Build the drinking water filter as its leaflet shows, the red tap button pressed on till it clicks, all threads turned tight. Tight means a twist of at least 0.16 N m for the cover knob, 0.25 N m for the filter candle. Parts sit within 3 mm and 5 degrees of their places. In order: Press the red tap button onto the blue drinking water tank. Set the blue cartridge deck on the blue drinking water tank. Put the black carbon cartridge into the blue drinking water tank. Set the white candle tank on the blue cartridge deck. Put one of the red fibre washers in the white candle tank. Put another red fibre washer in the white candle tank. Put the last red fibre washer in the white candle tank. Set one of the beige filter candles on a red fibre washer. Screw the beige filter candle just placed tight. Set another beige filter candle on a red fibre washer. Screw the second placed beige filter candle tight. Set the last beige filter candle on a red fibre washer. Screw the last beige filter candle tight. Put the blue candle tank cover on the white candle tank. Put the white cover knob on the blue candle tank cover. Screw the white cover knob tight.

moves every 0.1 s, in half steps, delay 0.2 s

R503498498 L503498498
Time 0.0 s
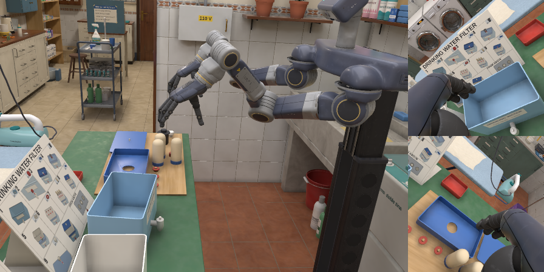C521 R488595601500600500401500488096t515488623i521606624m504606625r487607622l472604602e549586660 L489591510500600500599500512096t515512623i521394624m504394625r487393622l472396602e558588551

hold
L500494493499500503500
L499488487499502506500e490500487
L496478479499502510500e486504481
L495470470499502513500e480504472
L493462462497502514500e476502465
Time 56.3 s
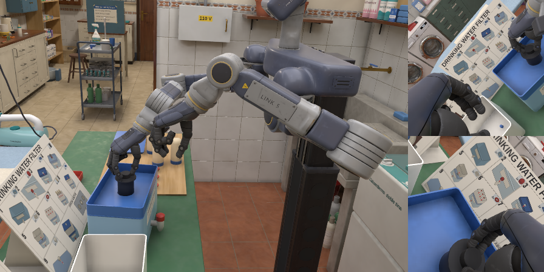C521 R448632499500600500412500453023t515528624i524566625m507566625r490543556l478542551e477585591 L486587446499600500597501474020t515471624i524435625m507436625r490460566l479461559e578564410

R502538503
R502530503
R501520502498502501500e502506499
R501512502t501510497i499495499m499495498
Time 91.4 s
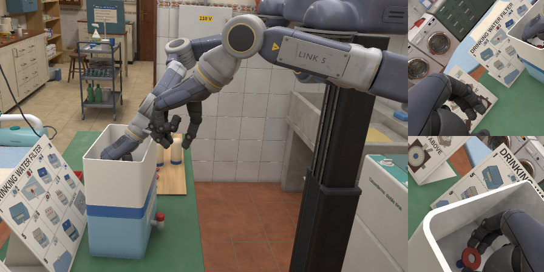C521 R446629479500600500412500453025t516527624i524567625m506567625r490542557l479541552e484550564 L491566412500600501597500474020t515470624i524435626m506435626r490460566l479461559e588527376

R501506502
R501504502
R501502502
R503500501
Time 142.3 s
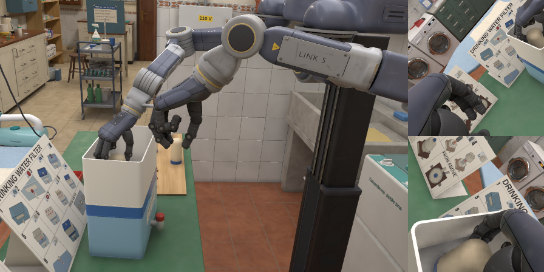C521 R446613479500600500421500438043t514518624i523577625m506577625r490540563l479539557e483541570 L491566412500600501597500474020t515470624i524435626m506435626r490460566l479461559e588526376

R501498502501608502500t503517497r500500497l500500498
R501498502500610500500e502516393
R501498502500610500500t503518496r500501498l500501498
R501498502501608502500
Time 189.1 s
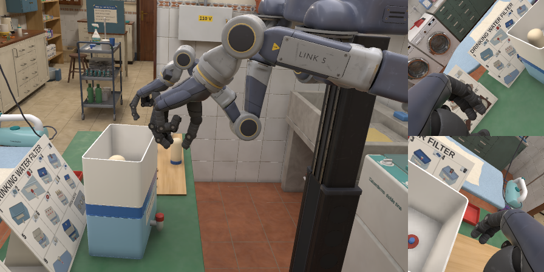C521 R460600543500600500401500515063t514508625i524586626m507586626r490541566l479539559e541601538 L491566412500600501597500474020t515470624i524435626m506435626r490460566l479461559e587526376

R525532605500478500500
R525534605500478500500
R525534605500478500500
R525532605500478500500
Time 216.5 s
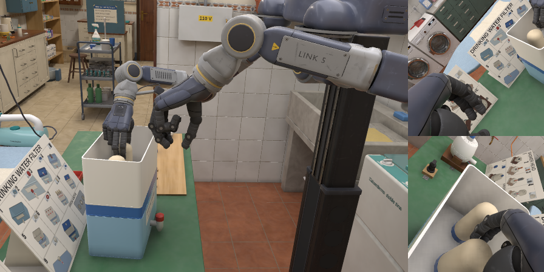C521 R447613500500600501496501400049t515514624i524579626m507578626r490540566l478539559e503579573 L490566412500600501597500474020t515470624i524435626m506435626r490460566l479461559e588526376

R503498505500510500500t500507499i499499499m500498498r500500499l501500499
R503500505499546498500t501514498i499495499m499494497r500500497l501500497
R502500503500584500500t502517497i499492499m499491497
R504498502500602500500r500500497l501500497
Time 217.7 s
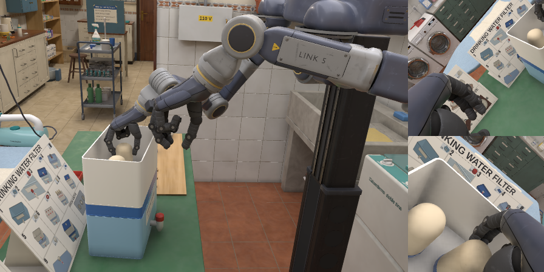C521 R447613500500600500400500506042t515518624i524575625m506575625r491540558l479540553e513591563 L491566412500600501597500474020t515470624i524435626m506435626r490460566l479461559e588527376

R501498502503598501500
R503498501502562499500
R503496501502522499500r500501499
hold
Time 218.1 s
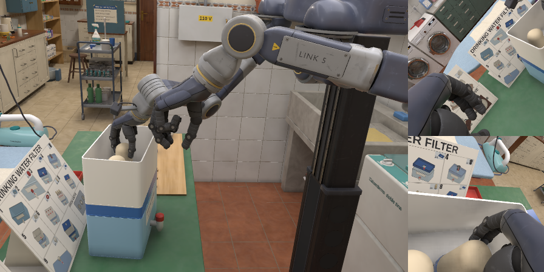C521 R447613499499600500430500571042t514518624i523575625m506575625r490541557l478541551e506585546 L491566412500600501597500474020t515470624i524435626m506435626r490460566l479461559e587526376

hold
hold
hold
hold
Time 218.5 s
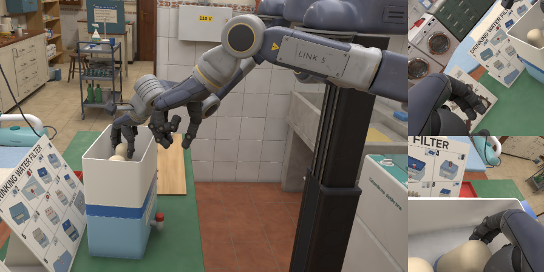C521 R447613499500600500433500574042t514518624i523575625m506575625r490542556l478541551e505584544 L491566412500600501597500474020t515470624i524435626m506435626r490460566l479461559e588526376

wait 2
Rt502509499i500496499m500495499
R503498501500498500500t499500500i500499500m500499500
R503498501500494500500t500499500i500501500m500501500
R504498502500484500500t500497500i500503500m500503500
R504498502498452501500t500496500i500504500m500504500
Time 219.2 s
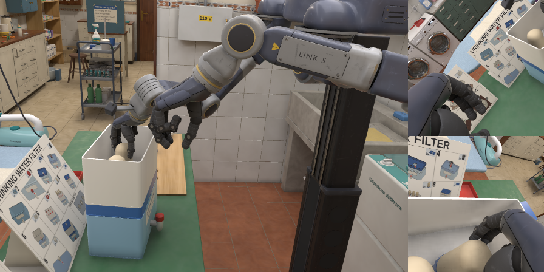C521 R447613499500600500432500574044t514517624i524576625m506576626r490542556l478541551e505584544 L491566412500600501597500474020t515470624i524435626m506435626r490460566l479461559e588526376

R502500503498416501500t500496500i500504500m500505499r500499502l500499502e526526571
R502500503500400500500r500497503l500499504
R503500505500398500500t501499500r500499506l500499503
R502500503500398500500m501500500r500500504l501499505
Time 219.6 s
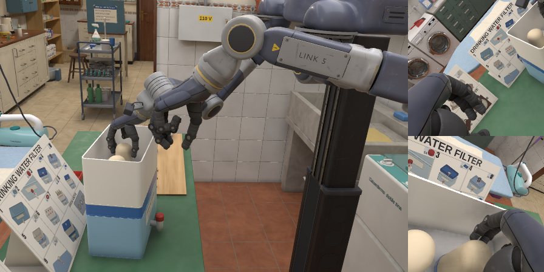C521 R447613499500600500406500535053t514513624i524581626m506581625r490541557l478541552e508587552 L491566412500600501597500474020t515470624i524435626m506435626r490460566l479461559e588526376

R501498502500398500500m500499500r500500503e520502563
R501498502498398501500r500500502l501499504
R502498503497398499500r500500502l500500502
R502500503499398498500r500500502l500500501
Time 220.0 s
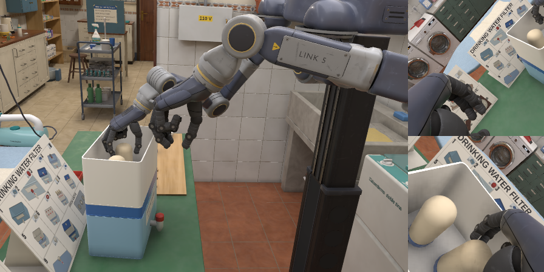C521 R447613499500600501405501468055t515512624i524582626m507582625r490540562l479540557e514590567 L491566412500600501597500474020t515470624i524435626m506435626r490460566l479461559e588527376

R500500504500398500500r500500502
R500498504499398498500
R501496502496404498500t500504500i500496500m500496500
R500496500497440499500t500512500i500488500m500488500
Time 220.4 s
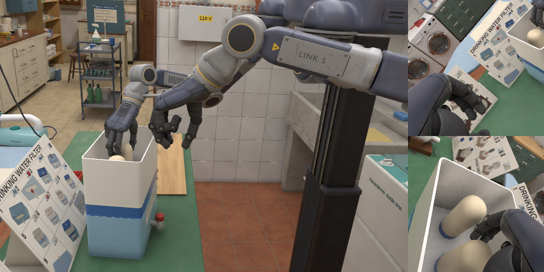C521 R447613499499600502464501407054t515512624i524582626m506581625r490540565l479539559e509584575 L491566412500600501597500474020t515470624i524435626m506435626r490460566l479461559e588527376

R503498501500478500500t500512500i500488500m500488500
R504498502t500501500i500500499m500501500
R503498505499508498500t500508499i499500499m500500499r500500499l500500499e501498506
R503500505499546498500t501515497i499496499m500496498r500500497l500500497
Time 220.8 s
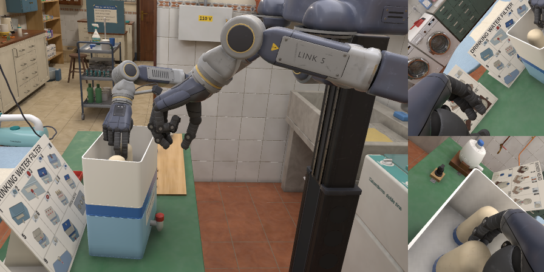C521 R447613499499600501500501400044t515516625i524574626m506575626r490540566l479539559e502577573 L490566412500600501597500474020t515470624i524435626m506435626r490460566l479461559e588527376

R504500502500586500500t502517497i499493499m500493498l501500497
R504500502500602500500t502518496i499490498m500489497r500500497
R503500501498604501500r500500497l501501498
R503500501501604502500l500500498
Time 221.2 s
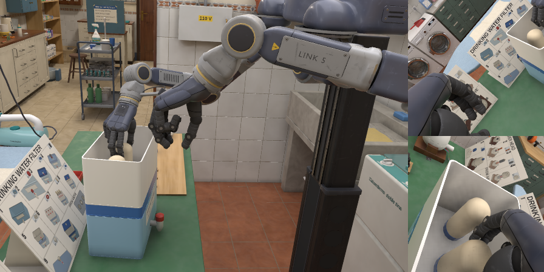C521 R447613500500600501458501409043t514519624i524576625m506577625r490540563l479539557e507582576 L491566412500600501597500474020t515470624i524435626m506435626r490460566l479461559e588526376

R503498501501606502500i499490499r500500497l500500498
R501498502500606500500t503517497l500500498
R501498502500606500500r500501497l500501498e476496439
R503498501503606501500
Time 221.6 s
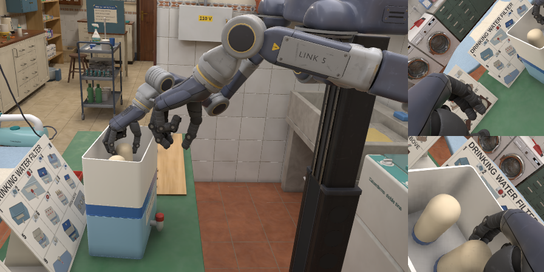C521 R447613499500600500406500467042t514518624i524575625m506576625r490540560l479540554e515590570 L491566412500600501597500474020t515470624i524435626m506435626r490460566l479461559e588526376

R503498501503604501500
R503498501500604500500r499501499l500501499
R504498502500598500500e462466420
R504498502502562499500
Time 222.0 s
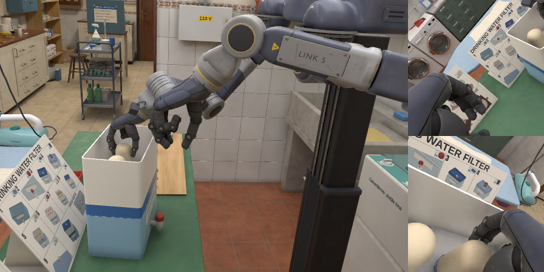C521 R447613499500600500406500535042t515518624i524575625m506576625r490541557l479541552e509588555 L491566412500600501597500474020t515470624i524435626m506435626r490460566l479461559e588526376

R504498502502522499500r500501499l500501499
hold
R504498502
hold
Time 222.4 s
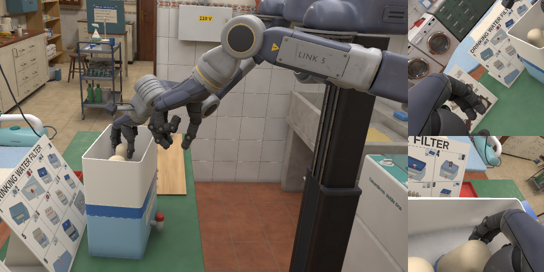C521 R447613499500600500433500574042t515518624i524575626m506576625r490542556l478542551e505584544 L490566412500600501597500474020t515470624i524435626m506435626r490460566l479461559e588526376

hold
Rt501509499i499495499m500495499
R503498501500498500500t500499500i500499500m500499500
R503498501500494500500t500498500i500501500m500501500
R504498502500486500500t500497500i500503500m500503500
R502498503500452500500t500497500i500504500m500504500
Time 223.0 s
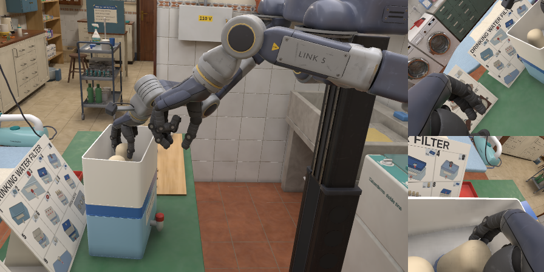C521 R447613499500600500432500574043t515517624i524575626m506576625r490542556l478542551e504584544 L491566412500600501597500474020t515470624i524435626m506435626r490460566l479461559e588526376

R501500502500416500500t500496500i500505500m500504500r500499502l500499501
R502500503500400500500i500503500m500502500r500497503l501498505e534526580
R503500505500398500500t500499500r500499506l500499503
R503498505500398500500r500499504l501498505
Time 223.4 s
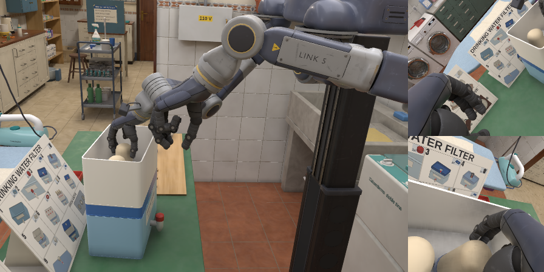C521 R447613499500600500411500545052t515513625i524580626m506580625r490542556l478542551e508587552 L491566412500600501597500474020t515470624i524435626m506435626r490460566l479461559e588526376

R501498502498398501500r500500503l500500503e521502564
R501500502497398499500r500500502l500500502
R501498502499398498500r500500502l500500502
R501498502500396500500r500500502
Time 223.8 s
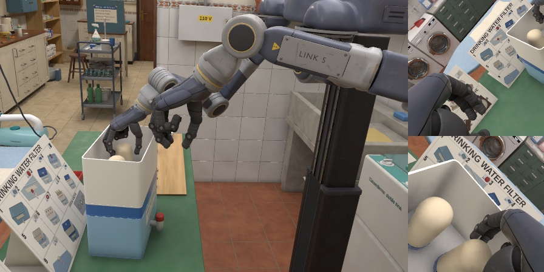C521 R447613499500600501405500469054t515512624i524582626m506581625r490540562l478540557e514590568 L491566412500600501597500474020t515470624i524435626m506435626r490460566l479461559e588526376

R500498504497396499500r500500502
R500498504497398499500r500500502
R501496502497406499500t500504500i500496500m500496500l501499501
R501496502497440499500t500512500i500488500m500488500
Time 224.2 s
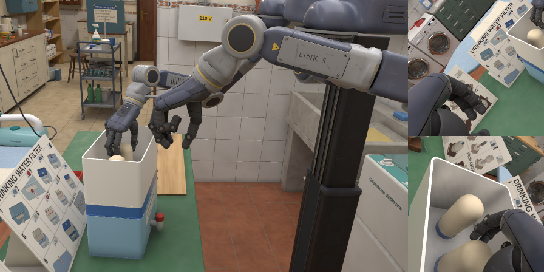C521 R447613499500600501455501411054t515512624i524582626m506581625r490540565l478540559e509583576 L491566412500600501597500474020t515470624i524435626m506435626r490460566l479461559e588527376

R501498502499478498500t500512500i500488500m500488500
Rt500501499i499500499m500500499
R504498502500508500500t500508498i499499499m500499498r500501498l500500499
R503500505500546500500t501515497i499496499m500496498r500500497l500500497
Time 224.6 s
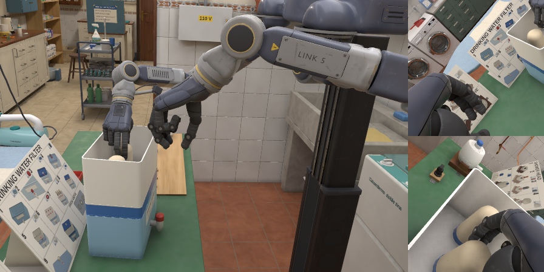C521 R447613499500600500500500400044t515516625i524575626m506575626r490540566l479539560e501577574 L490566412500600501597500474020t515470624i524435626m506435626r490460566l479461559e588526376

R502500503500584500500t502518497i499494499m500493498r500500497l501500497e547536518
R504498502500602500500t502518497i499491499m500491498r500500497l501501497
R503498501500604500500m500490498r500500497l501501497
R503498501501604502500i499490498r500500497
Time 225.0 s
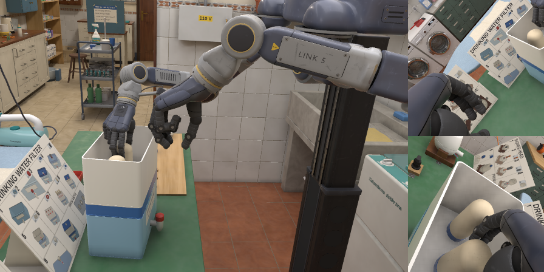C521 R447613499500600501467501406043t515518624i524576625m506576625r490540563l479539557e507581576 L491566412500600501597500474020t515470624i524435626m506435626r490460566l479461559e588526376

R503498501501606502500r500500497l500500498
R503498501500606500500
R501498502500606500500t503517497i499491499r500501497l500500498e476500439
R501498502501606502500
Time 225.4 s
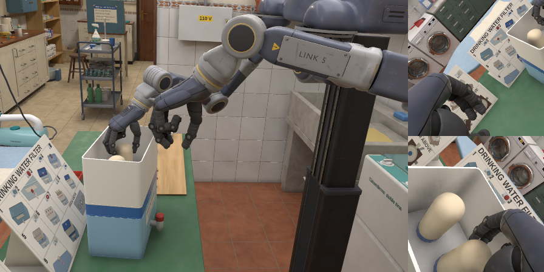C521 R447613499500600500409500458042t514518624i524576625m507576625r490540560l479540554e514589570 L491566412500600501597500474020t515470624i524435626m506435626r490460566l479461559e588526376

R501498502501606502500
R501498502502604499500r499501499l500501499
R503498501502598499500e462464417
R503498501502562499500
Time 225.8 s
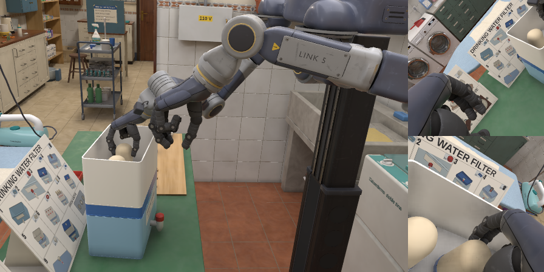C521 R447613499500600499407500536042t515518624i524575626m507575625r490541557l479540552e509588556 L491566412500600501597500474020t515470624i524435626m506435626r490460566l479461559e588526376

Rr500502499l500501499
hold
R504498502500500500500
hold
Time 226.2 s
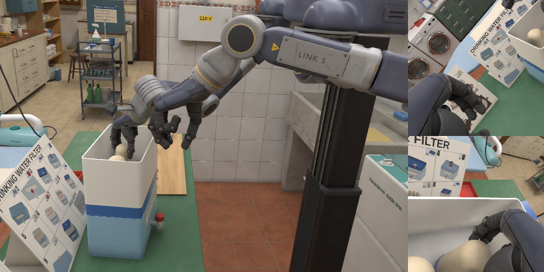C521 R447613499500600500433500574042t514518624i524575626m507575625r490542556l478541551e504583545 L490566412500600501597500474020t515470624i524435626m506435626r490460566l479461559e587526376

Rt502513498i499493499m499493498
Rt501505500i500498500m500498500
R502498503500498500500t500499500i500501500m500501500
R502498503500494500500t500498500i500502500m500502500
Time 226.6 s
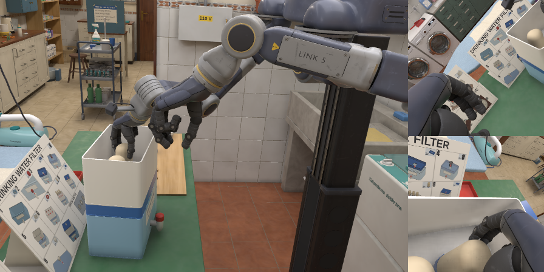C521 R447613499500600500433500574043t515518624i524575626m506575625r490543556l478542551e504583544 L491566412500600501597500474020t515470624i524435626m506435626r490460566l479461559e588526376

R503498501500486500500t500497500i500503500m500503500
R501500502500452500500t500496500i500504500m500504500
R502500503500416500500m500504500r500498504l500499504
R503500505500400500500r500499504l500499503e532526581
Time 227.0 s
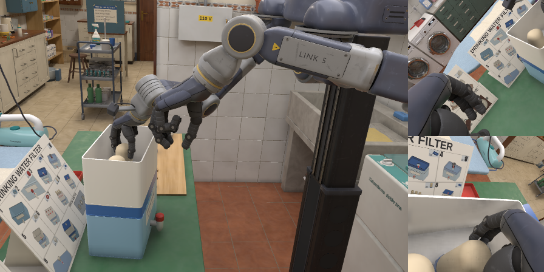C521 R447613499500600500429500570048t515515624i524578626m506578626r490543556l478542551e505584546 L491566412500600501597500474020t515470624i524435626m506435626r490460566l479461559e588526376

R503498505500398500500r500498507l501498505
R504498502500398500500r500499504l500500503
R503500501498398501500r500500503l500501503e521500564
R501500502497398499500r500500502l500500502
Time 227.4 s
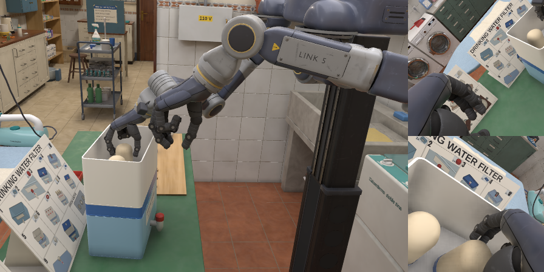C521 R447613499500600501400500507054t515512624i524581626m506582626r490541560l478540554e511589561 L491566412500600501597500474020t515470624i524435626m506435626r490460566l479461559e588526376

R501498502499398498500r500500502
R499498503500398500500r500500502
R500498504497398499500r500500502l501500501
R500498504497398499500
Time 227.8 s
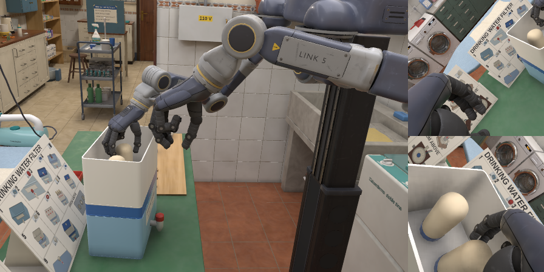C521 R447613499500600501424501435055t515512624i524581626m506582626r490541564l478540558e513587574 L491566412500600501597500474020t515470624i524435626m506435626r490460566l479461559e588527376

R501496502497404499500t500504500i500496500m500495500l501499501
R502496499499438498500t500512500i500488500m500487500l500499501
Rt500512500i500488500
R502498503t500499500i499497500m500499500
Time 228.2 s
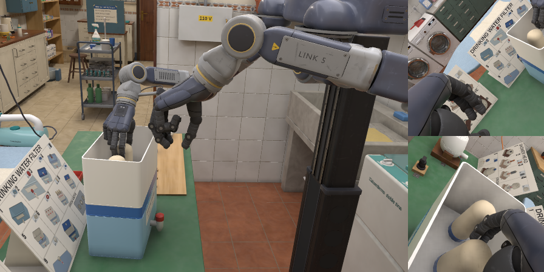C521 R447613499499600500490500401053t515513624i524580626m506581626r490541566l479540559e503578576 L491566412500600501597500474020t515470624i524435626m506435626r490460566l479461559e588527376

R503498505500508500500t500507499i499497499m500497498r500500499
R503500505500546500500t501514497i499494498m500494497r500500497l501500498
R502500503500584500500t502519496i499491498m500491497
R502500503498602501500m500491497r500500497l501500497
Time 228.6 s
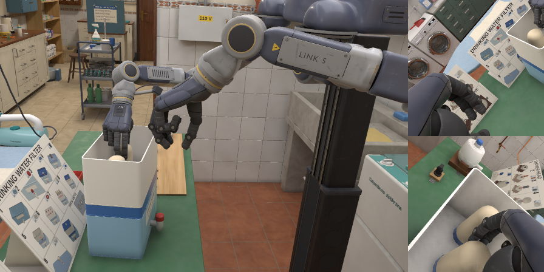C521 R447613499500600500497500400045t515516625i524575626m506575626r490541566l478539559e501576575 L491566412500600501597500474020t515470624i524435626m506435626r490460566l479461559e588527376

R502498503498604501500r500500497e540538492
R504498502500604500500m499490497r500500497l501500497
R503498501500604500500r500500497
R503498501500606500500
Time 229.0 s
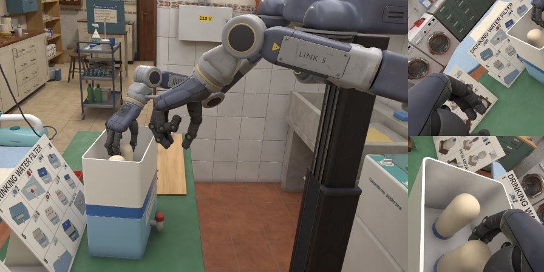C521 R447613499500600500433500426042t515518624i524575626m507576625r490541562l479539556e512585576 L491566412500600501597500474020t515470624i524435626m506435626r490460566l479461559e588527376

R503498501501606502500r500501497l500500498e479498436
R503498501503606501500
R501498502502606499500
R503498501500604500500r499501498l500501499
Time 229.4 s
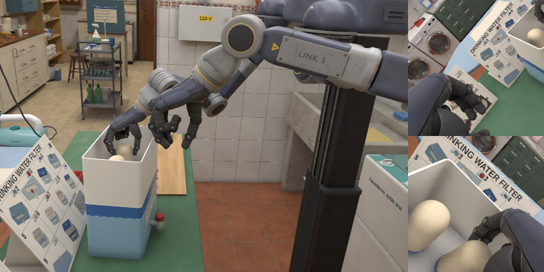C521 R447613499500600499400500496042t515518624i524574626m506575625r490541559l479539554e512589565 L490566412500600501597500474020t515470624i524435626m506435626r490460566l479461559e588526376

R503498501501598502500e464468419
R503498501502562499500
Ri499491498r500501499l500501499
R504496502
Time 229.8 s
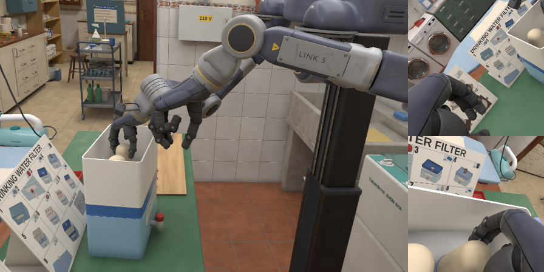C521 R447613499499600499426500567042t514518624i524574626m506575625r490542557l479540552e505584547 L491566412500600501597500474020t515470624i524435626m506435626r490460566l479461559e588526376

hold
Rt502513498i499493499m500493498l500501500
Rt500504500i500498500m500498500l500500501
R504498502500498500500t499499500i500501500m500501500
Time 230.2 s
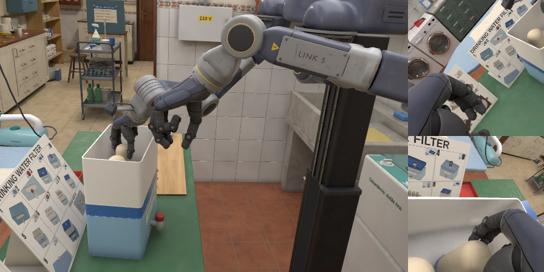C521 R447613499500600500433500574042t515517624i524574625m506575625r490542556l478541551e504583545 L490566412500600501597500474020t515470624i524435626m506435626r490460566l479461559e588526376

R504498502500494500500t500498500i500502500m500502500l500499500
R504498502500486500500t500497500i500503500m500503500
R503498501500452500500t500496500i500504500m500504500
R501500502500416500500i500505500r500498504l501500502
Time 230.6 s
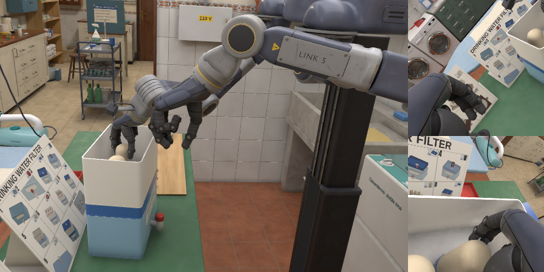C521 R447613499500600500430500571047t515516624i524577626m506578626r490543556l478541551e504583545 L491566412500600501597500474020t515470624i524435626m506435626r490460566l479461559e588526376

R503500505500400500500i499503500r500499504l501499505e533526583
R503500505500398500500r500500505
R502500503500398500500r500499505
R503498501498398501500r500499505l500500502e522500566
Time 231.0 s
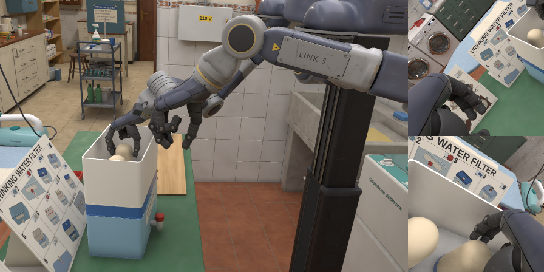C521 R447613499500600501401500517054t515512624i524582626m506581626r490541560l478540555e509588558 L491566412500600501597500474020t515470624i524435626m506435626r490460566l479461559e588526376

R503498501497398499500r500499503
R501498502499398498500r500500502l500500502
R500500504497396499500
R500498504497398499500
